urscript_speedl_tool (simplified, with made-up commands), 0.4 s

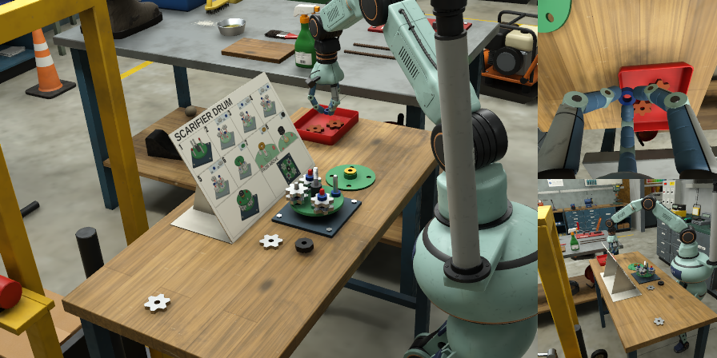R 114 859 1853, 0 100 0, -41 0 91, 18, tips 0 -17 145, 14 9 145, -14 8 145. Base. Camera 975, -3 50 86, 100 7 0

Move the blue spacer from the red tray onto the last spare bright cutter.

speedl(in_tool([0.147, -0.187, -0.003, 0.00, 0.01, 0.15]), a=5)
rq_move(250)
set_thumb([0.000, 0.000, 0.000])
set_index([0.000, 0.000, 0.000])
set_middle([0.000, 0.000, 0.000])
set_base([0.000, 0.000, 0.000])
